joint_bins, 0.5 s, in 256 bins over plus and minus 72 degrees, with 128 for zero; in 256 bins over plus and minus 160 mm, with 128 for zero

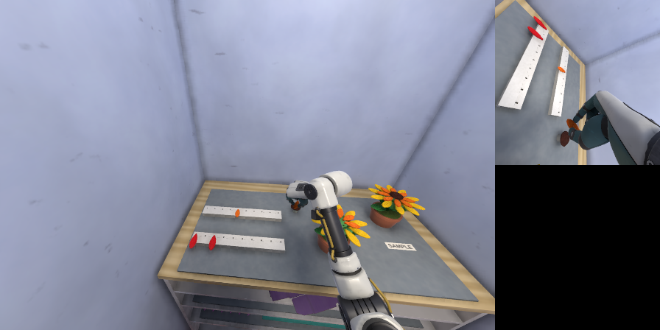R joints 26 22 113 36 -94 -41, 534 -297 191, 29 -25 -92, 67 74 0, 4, tips 15 32 124, 16 59 125, 7 44 67, -10 41 59, -22 41 54. Torso joints 393. Base. Head -10 31. Camera 87 -19 678, 84 -15 -53, -17 -99 0

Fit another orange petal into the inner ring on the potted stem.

110 163 151 126 126 196 0 128 128 128 128 128 128 128 128 128 128 128 128 128 128 128 128 128 128 128 128 128
